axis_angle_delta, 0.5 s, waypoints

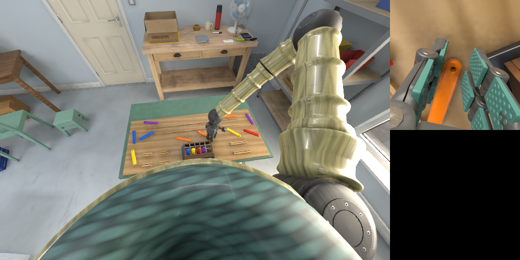R 546 -256 41, 0 0 -100, -67 75 0, 28. Base. Head -15 57. Camera 119 -19 849, 53 -14 -83, -26 -97 0

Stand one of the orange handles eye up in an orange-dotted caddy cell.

position: 0.0 0.0 -1.1; rotation: 0.39 -0.92 -0.10 0.1; gripper: 0.0
base: 0.0 0.0 0.0
